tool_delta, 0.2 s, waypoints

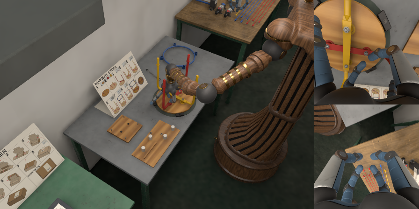R 654 1190 2082, 0 100 0, 13 0 99, 40, tips 0 -30 179, 30 0 179, 0 30 179, -29 0 178. L 102 1502 1364, 0 100 0, 37 0 -93, 15, tips 0 19 162, 145 0 159, 0 -15 161, -143 0 160. Base. Camera 1579, 1 75 66, 100 -1 0

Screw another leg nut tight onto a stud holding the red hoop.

R500500500500500500501i500500500m500500500r500500500 L500500500500500500501t500498501i501500498m500498502r497500498 B500500500
